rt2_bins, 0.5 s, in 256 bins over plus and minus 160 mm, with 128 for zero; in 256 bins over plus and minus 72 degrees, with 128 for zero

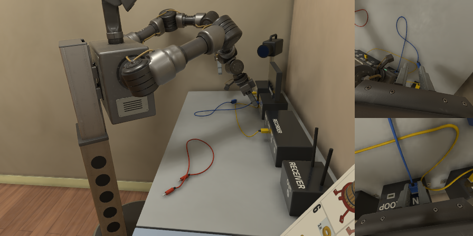R 662 -99 899, 42 -26 -87, 53 85 0, 20. L 591 111 1020, -15 -41 -90, 48 77 -42, 27. Base. Camera -130 -1094 1391, 32 85 -41, 92 -38 -7

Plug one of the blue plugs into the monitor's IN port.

0 140 121 128 127 127 128 255 124 129 130 128 128 128 193 128 128 128
